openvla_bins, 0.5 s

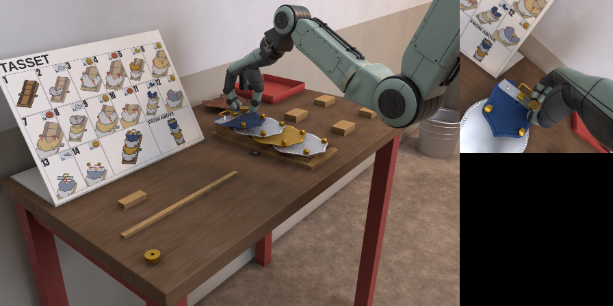R 39 -129 1211, 1 90 44, -80 -26 54, 34, tips 19 29 148, 31 82 150, 8 83 150, -13 49 80. Base. Camera 1277, -1 -90 -43

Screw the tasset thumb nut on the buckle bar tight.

128 128 128 128 128 128 44 128 133 128 128 120 128 128 121 128 128 128 128 128 128 128
